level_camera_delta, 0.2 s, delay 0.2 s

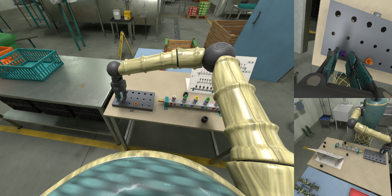R -174 571 515, -1 100 0, 99 1 -15, 28. Base. Camera 619, 0 74 67, 100 0 0

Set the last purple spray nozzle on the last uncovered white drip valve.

R500525501 B500500500
